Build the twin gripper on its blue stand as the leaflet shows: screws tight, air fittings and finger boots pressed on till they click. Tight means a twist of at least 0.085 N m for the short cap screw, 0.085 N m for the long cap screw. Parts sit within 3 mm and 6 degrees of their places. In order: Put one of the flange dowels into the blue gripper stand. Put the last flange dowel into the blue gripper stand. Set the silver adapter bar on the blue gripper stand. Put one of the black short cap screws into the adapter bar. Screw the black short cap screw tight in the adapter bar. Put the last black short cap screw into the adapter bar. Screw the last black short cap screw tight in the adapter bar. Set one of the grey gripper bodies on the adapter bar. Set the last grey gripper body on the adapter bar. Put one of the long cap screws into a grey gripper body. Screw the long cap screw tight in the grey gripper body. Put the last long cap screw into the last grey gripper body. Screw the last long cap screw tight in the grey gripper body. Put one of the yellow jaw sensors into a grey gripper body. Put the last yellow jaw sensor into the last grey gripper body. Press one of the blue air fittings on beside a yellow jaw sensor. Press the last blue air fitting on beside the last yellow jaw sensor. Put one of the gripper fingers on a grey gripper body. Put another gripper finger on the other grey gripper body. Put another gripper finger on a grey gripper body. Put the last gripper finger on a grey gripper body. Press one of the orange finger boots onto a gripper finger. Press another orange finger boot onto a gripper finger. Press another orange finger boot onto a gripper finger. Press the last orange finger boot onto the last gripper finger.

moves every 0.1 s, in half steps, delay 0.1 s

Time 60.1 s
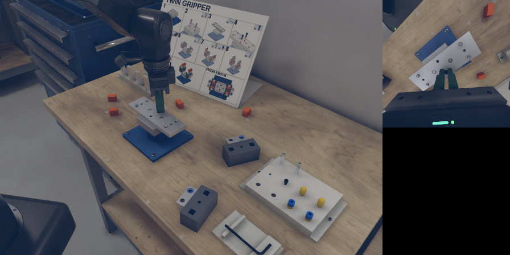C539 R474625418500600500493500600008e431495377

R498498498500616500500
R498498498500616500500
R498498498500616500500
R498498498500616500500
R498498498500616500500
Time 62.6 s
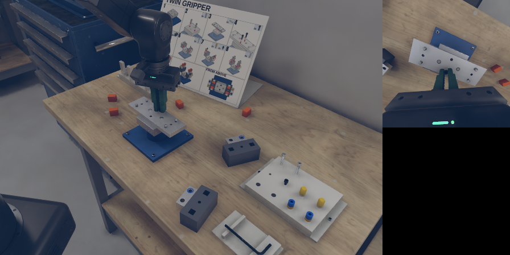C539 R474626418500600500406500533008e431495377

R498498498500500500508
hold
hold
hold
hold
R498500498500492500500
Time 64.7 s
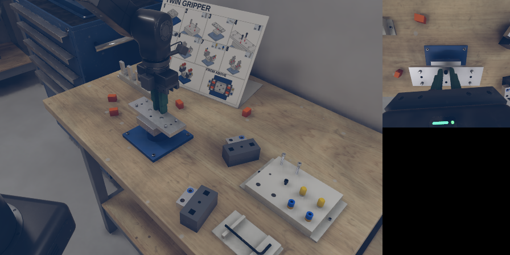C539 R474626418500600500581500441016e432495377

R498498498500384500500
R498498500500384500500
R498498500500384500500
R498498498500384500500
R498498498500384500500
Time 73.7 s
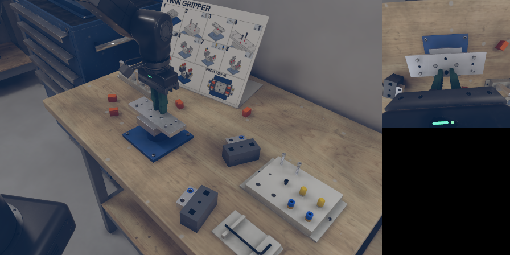C539 R474626418500600500429500571016e432496377

R498498500500500500484
hold
R498498498
hold
R498498498500508500500
R498498498500550500500
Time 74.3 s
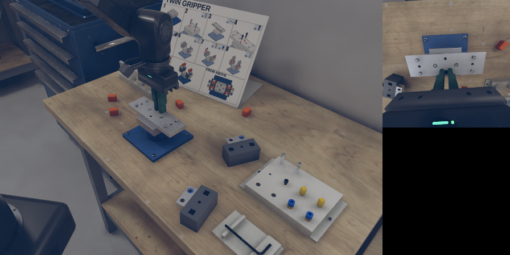C539 R474626418500600500430500571009e432496377

R498498498500594500500
R498498498500612500500
R498498498500616498500
R498498498500616498500
R498498498500616500500
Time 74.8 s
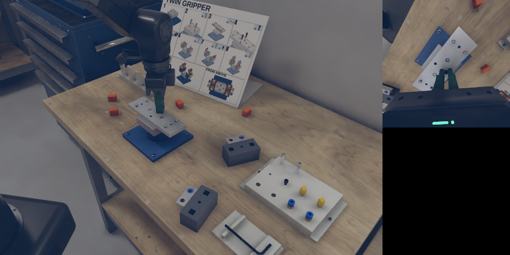C539 R474626418500600500515500599009e432495377

R498498498500616500500
R498498498500616500500
R498498498500616500500
R498498498500616500500
R498498498500616500500
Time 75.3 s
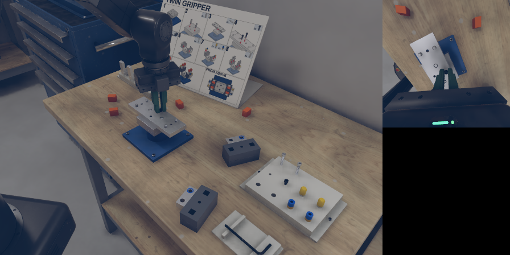C539 R474626418500600500596500529009e432495377

R498498498500616500500
R498498498500616500500
R498498498500616500500
R498498498500616500500
R498498498500616500500
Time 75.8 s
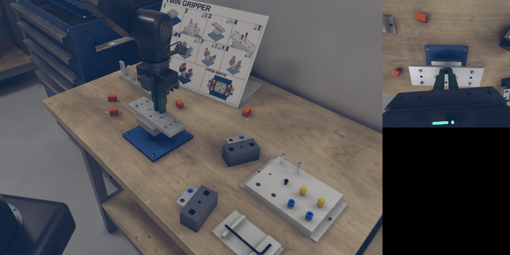C539 R474626418500600500568500427009e432496377

R498498498500616500500
R500498498500616500500
R500498498500616500500
R500498498500616500500
R498498498500616500500
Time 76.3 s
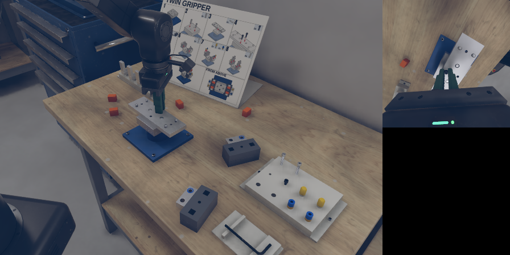C539 R474626418500600500464500407009e432496377

R498498498500616500500
R498498498500616500500
R498498498500616500500
R498498498500616500500
R498498498498608500500
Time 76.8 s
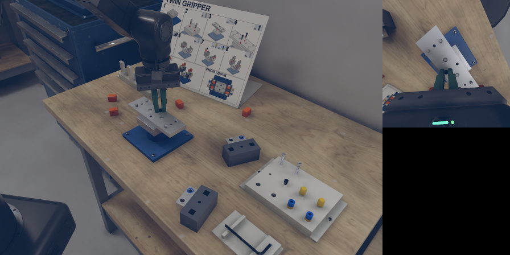C539 R474626418500600501400500492009e432496377

R498498498498568500500
hold
hold
hold
R498498498500500500514
R498498498500500500507
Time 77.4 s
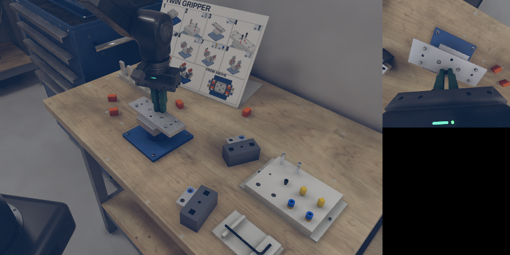C539 R474626418500600500405500533009e432496377

hold
hold
hold
hold
R498498498500476500500
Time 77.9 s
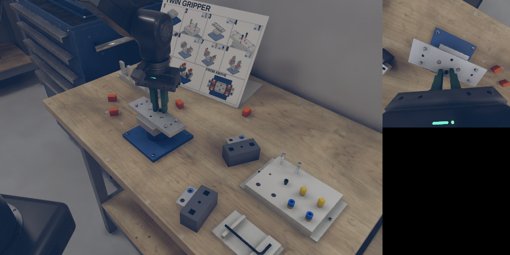C539 R474626418500600500405500533016e432496377

R498498498500430500500
R498498498500400500500
R498498498502390500500
R498498498502390500500
R500498500500390500500
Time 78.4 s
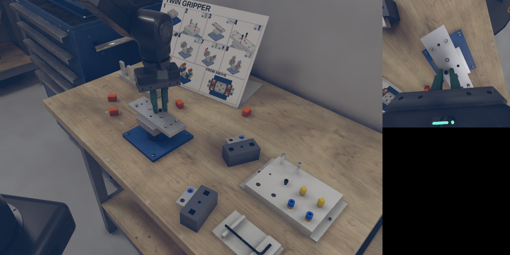C539 R474626417500600500410500457016e432496377

R500498500500390500500
R498500498500390500500
R498498498500390500500
R498498500500390500500
R498498498500390500500
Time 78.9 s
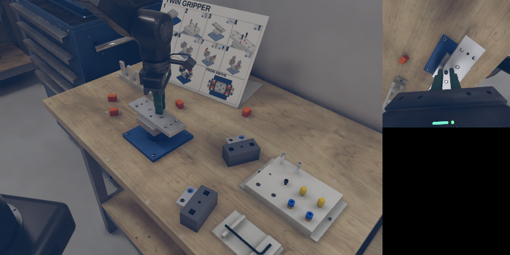C539 R474626418500600500494500400016e432496377

R498500498500390500500
R498498498502390500500
R498498500500390500500
R498498498500390500500
R498500500500390500500
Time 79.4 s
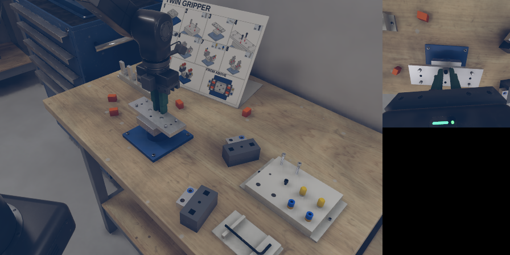C539 R474626418500600500584500446016e432496377

R498498498500392500500
R498498498500390500500
R498498498500416500500
R498498498500460500500
hold
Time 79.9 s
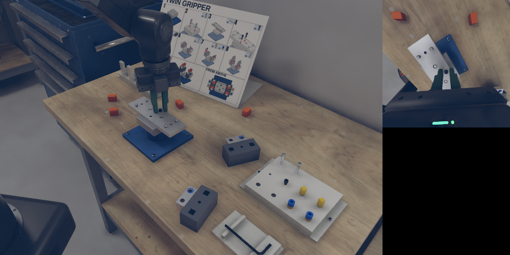C539 R474626418500600500594500533016e432496377

hold
R498498500500502498484
hold
hold
hold
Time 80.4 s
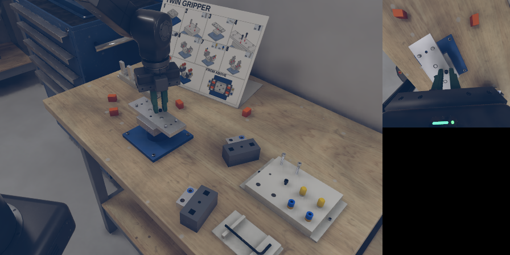C539 R474626418500600500594500534009e431496377

hold
hold
R498500498502508500500
R498500498502546500500
R498500498500588500500
R498500498500606500500
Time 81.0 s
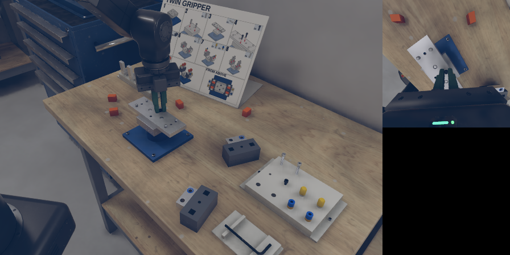C539 R474626418500600501598500519009e432495377

R498500498500610500500
R498500498500610500500
R498500498500610502500
R500498498500610502500
R500498498500610500500
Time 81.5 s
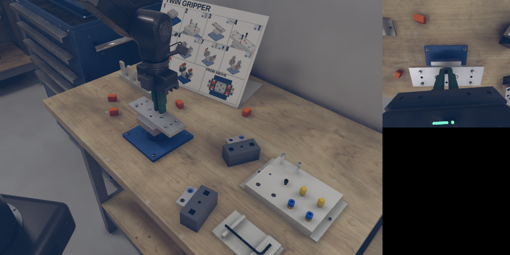C539 R474626418500600500565500424009e432495377

R500498498500610498500
R500498498500610498500
R500498498500610500500
R498498498500610500500
R498498498500610500500
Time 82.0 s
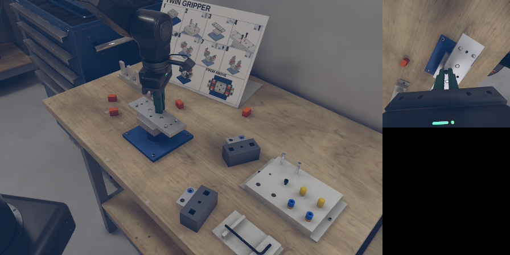C539 R474626418500600500466500406009e432496377

R498498498500610500500
R498498498500612500500
R498498498500612498500
R498498500500610498500
R498498500500602500500
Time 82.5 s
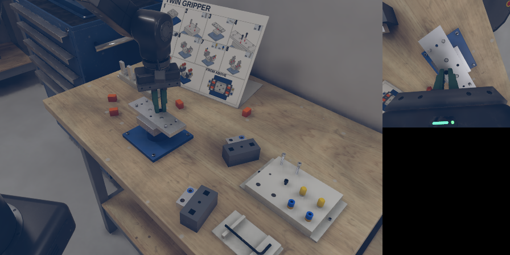C539 R474626417500600500401500484009e432495377

R500498500500564500500
R500498498500522500500
hold
hold
R498498498500500498517
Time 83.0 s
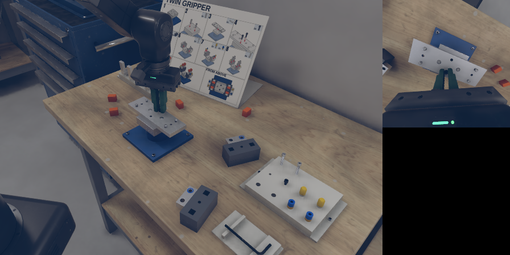C539 R474626418500600500405500533009e432496377

hold
hold
hold
hold
hold
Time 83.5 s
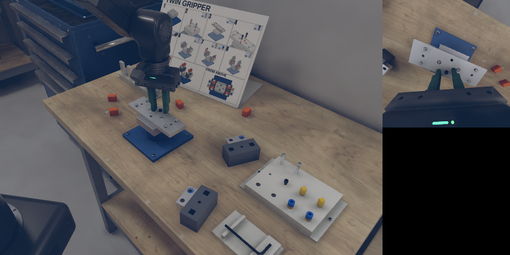C539 R474626418500600500406500533026e432495377

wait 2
R498490498
R503480496500498500500
R516470488500486500500
R534468475500472500500
R554476459500456500500
R572486448500442500500
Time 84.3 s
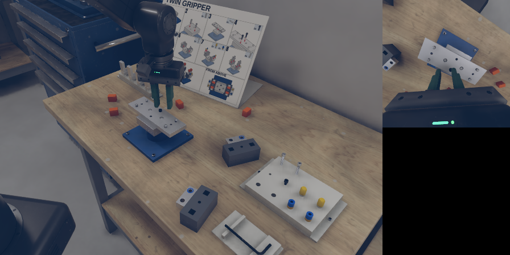C539 R478620415500600500402500522026e432493373

R581496443500430500500
R581504441500422500500
R579508443500416500500
R579510445500412500500
R577510444500410498500
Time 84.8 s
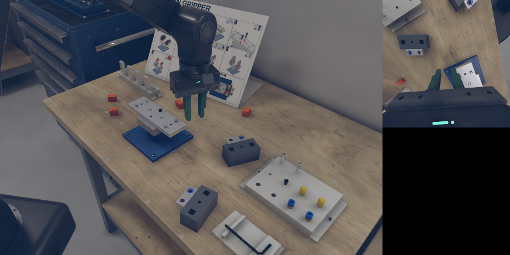C539 R500620400500600500411500455026e445495366

R575512444500410498500
R575514444500410500500
R576516446498410500500
R576518446500412498500
R577520444500414498500
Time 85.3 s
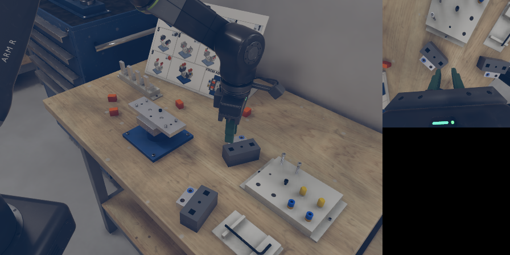C539 R522624385499600500476500403026e459502361

R577522442500418498500
R577524444500422498500
R572528448500430498500
R567530453498442498500
R550528465498460500500
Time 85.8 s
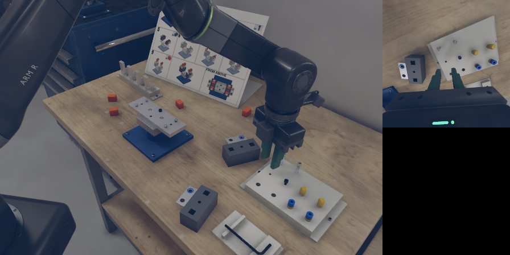C539 R544631370500600501550501413026e474513355

R529522478500476500500
R512512488500488498500
hold
R498498500
hold
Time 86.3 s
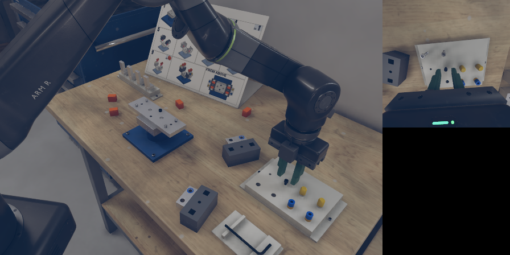C539 R552637364500600500568500426026e481519353

hold
hold
R498506500
R498514500
R498516500
R498512500
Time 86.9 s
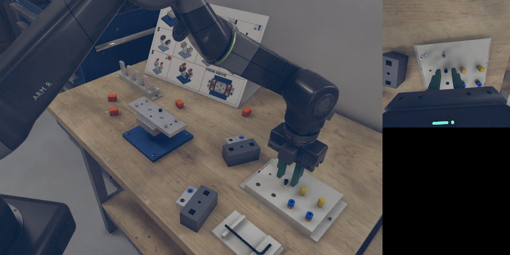C539 R552639364500600500567500426026e481520353

hold
hold
hold
R498498498500500500474
hold
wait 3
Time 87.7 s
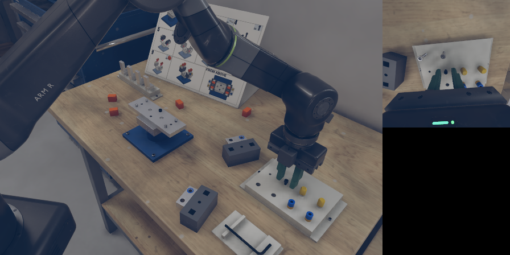C539 R552640364500600500567500426020e482521353

hold
R498490500
R498478500
R498464500
R498452500
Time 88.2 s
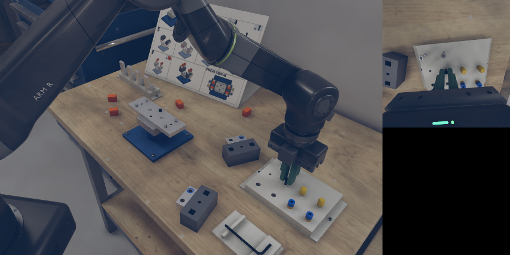C539 R552638364500600500567500426008e481520353

R498452500
R498462498
R498476498
R498490500
hold
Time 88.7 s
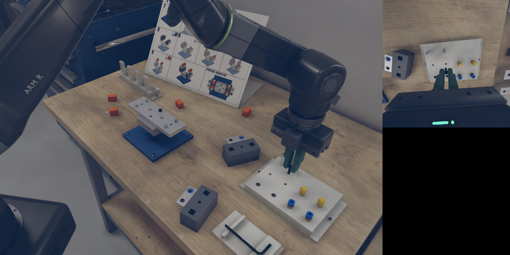C539 R552628364500600500567500426008e478515351

R498498500
hold
R490496503500494500500
R474492512500484500500
R454486526500468500500
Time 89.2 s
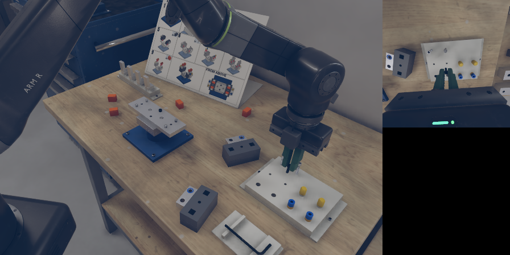C539 R551627365500600500570500429008e477514352

R432482537500448500500
R421480543500432500500
R417480545500420500500
R417480545500412500500
R419480543500410502500
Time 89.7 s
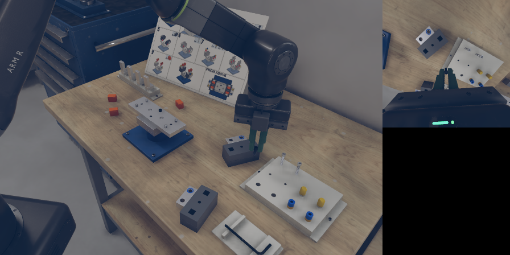C539 R531623376501600500598499482008e465504356

R424482540500412502500
R428484538502412500500
R428484538502410500500
R428486538500410500500
R428488538500410500500
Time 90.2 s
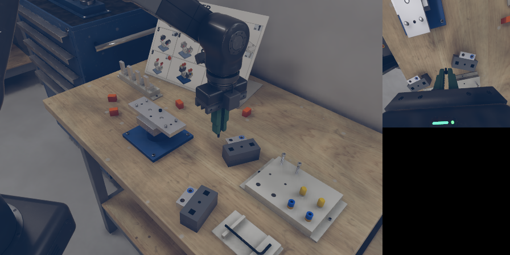C539 R511618388500600500577500563008e451495360

R428486538500410502500
R426488540500410502500
R423488541500410500500
R421490543502412500500
R417492545502412500500
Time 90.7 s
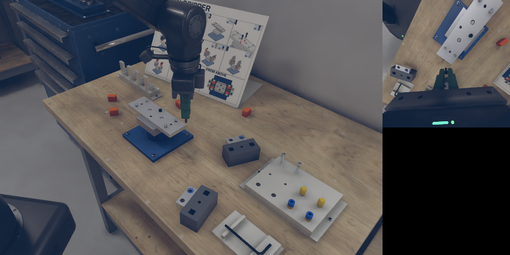C539 R490615399500600500501500600008e438490363

R415498544500416500500
R417504545500426500500
R432514537500442502500
R454522524502460502500
R476520511502478502500
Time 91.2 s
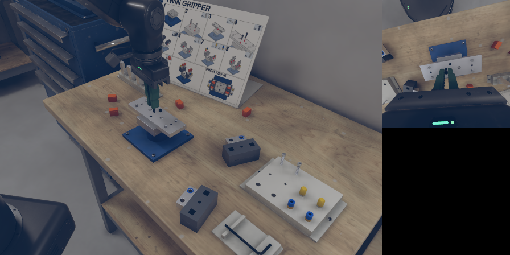C539 R470617411500600500437501578008e427488368

hold
hold
R498498498
hold
hold
R500504498
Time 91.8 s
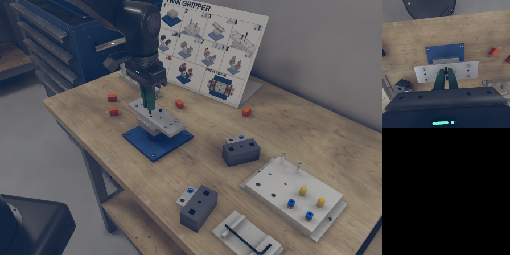C539 R468619412499600500433500574008e426489370

R500508498500500498500
R498512500
R498514500
R498508498
hold
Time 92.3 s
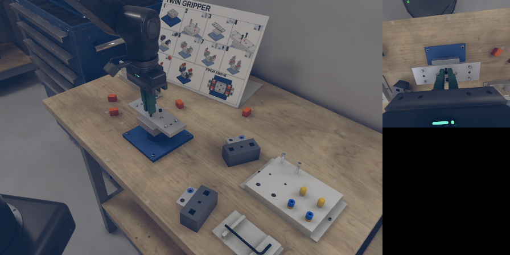C539 R468623412500600500433500574008e427491372

hold
hold
R498506500
R498514500
R500514498
R500508498
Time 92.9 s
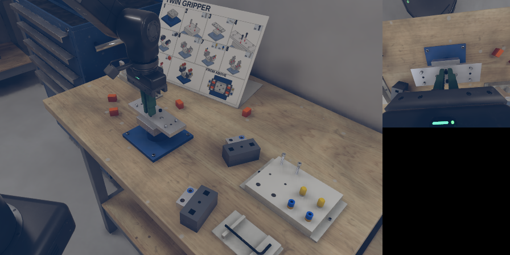C539 R468624412500600500433500574008e428491373

R498504498
hold
hold
R498502498500548500500
R498502498500598500500
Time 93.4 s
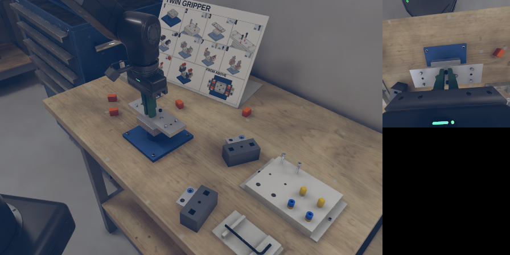C539 R468625412500600500437500577008e428492374

R498502498500614500500
R498502498500616500500
R498502498500616500500
R498502498500616500500
R498502498500616500500
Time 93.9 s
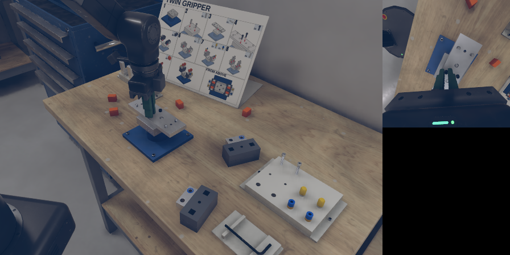C539 R468625412500600500539500592008e428492374

R498502498500616500500
R498502498500616500500
R498502498500616500500
R498502498500616500500
R498502498500616500500
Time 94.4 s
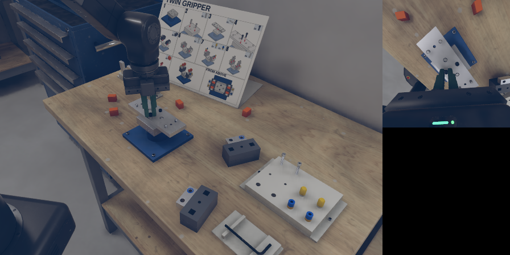C539 R468625412500600500600500506008e428492374

R498502498500616500500
R498502498502616500500
R500502498502616500500
R500502498500616500500
R498502498500616500500
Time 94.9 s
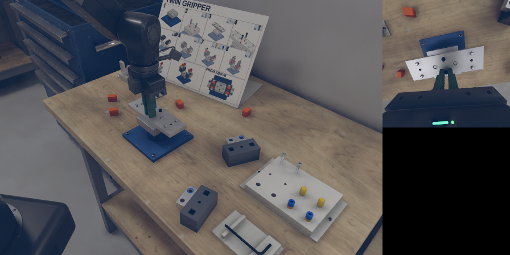C539 R468625412500600500550500414008e428492374

R498502498500616500500
R498502498500616500500
R498500498500616500500
R498500498500616500500
R498500498500616500500
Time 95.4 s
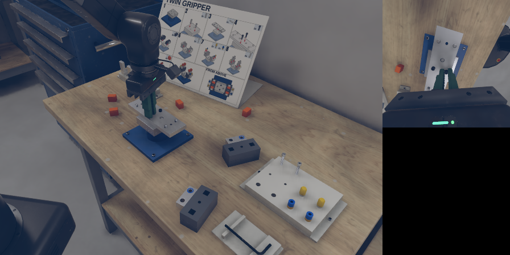C539 R468625412500600500445500417008e428492374

R498500498500616500500
R498500498500616500500
R498500498500614500500
R500500498500606500500
R500500498500566500500
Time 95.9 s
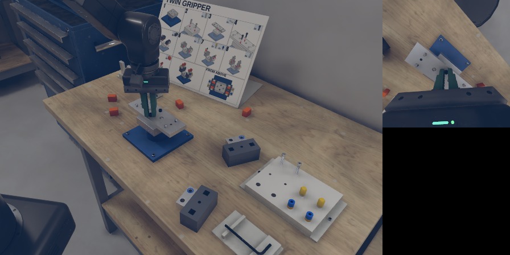C539 R468625412500600500401500512008e428492374

R498500498500522500500
hold
hold
R498500498500500500514
R500500498500500500508
hold
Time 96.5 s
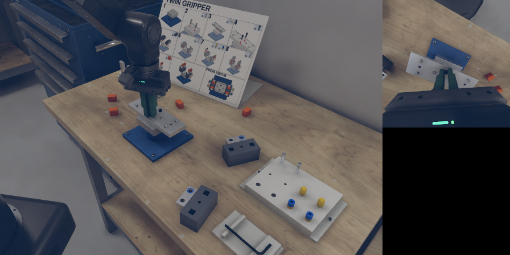C539 R468625412500600500405500531010e428492374

R498500500
hold
hold
R498498498500474498500
R498498498500426498500
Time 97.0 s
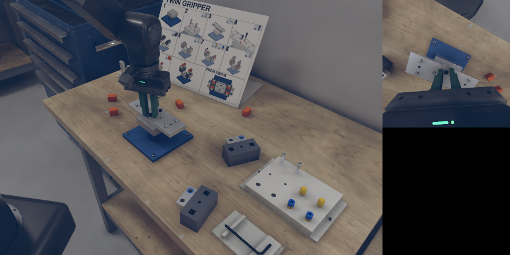C539 R468626412500600500404500528016e428492374

R498498498500394500500
R500498498500384500500
R500498500500384500500
R498498500500384500500
R498498498500384500500
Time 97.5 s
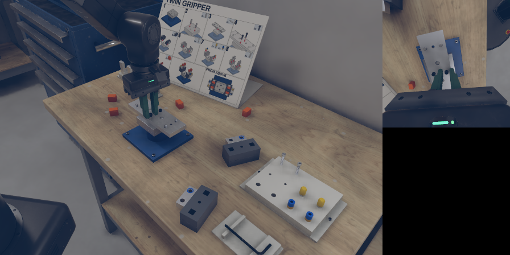C539 R468626412500600500426500433016e428492374

R498498498500384500500
R498498498500384502500
R498498498500384500500
R498500498500384500500
R498498498500384500500
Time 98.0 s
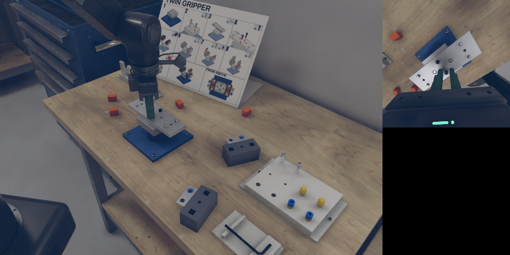C539 R468626412500600500528500404016e428492374

R500498500500384500500
R498498498500384500500
R498500498500384500500
R498498498500384500500
R498498498500384500500
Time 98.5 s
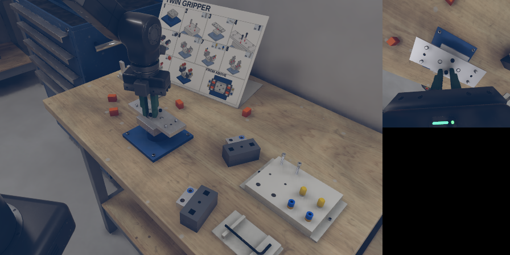C539 R468626412500600500599500484016e428492374

R498498498500384498500
R498498500500384498500
R498498500500384500500
R498498498500384500500
R498498498500384500500
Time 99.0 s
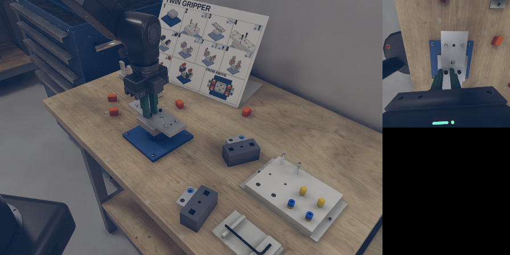C539 R468625412500600500558500582016e428492374

R498498498500384500500
R500500498500384500500
R500500498500384500500
R498498498500384500500
R498498498500410500500
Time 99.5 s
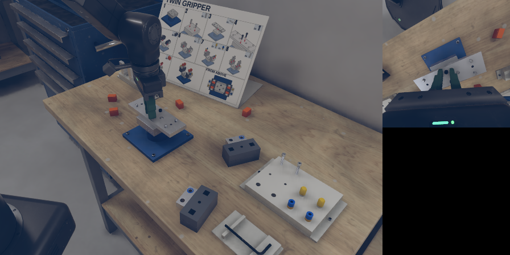C539 R468626412500600500451500587016e428492374

R498498498502458500500
hold
R498498498500500500500
hold
R498498500500500500484
